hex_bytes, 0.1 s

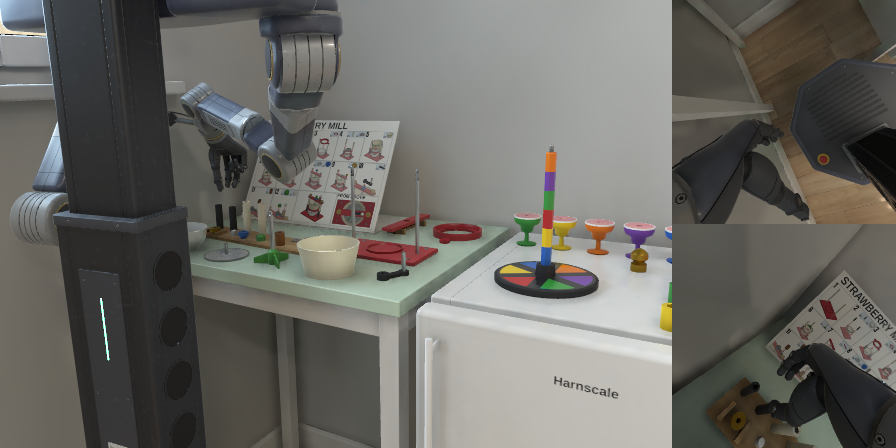R -286 244 1526, 1 100 -1, 33 0 94, 37, tips 15 21 124, 24 72 125, 6 74 125, -10 40 66, -21 39 60. L -413 640 1164, -23 74 -63, -26 -67 -70, 96, tips 15 12 123, 21 -106 124, 4 -106 125, -13 -107 122, -28 -104 102. Base. Camera 1218, -1 23 97, 100 3 0

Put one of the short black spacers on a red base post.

85080284F80F8057FBB048008277F37F37F27F38007E17F38048067EB7FE8007F4800800800800800800000800800800800800800800800800800800800800800800800800800
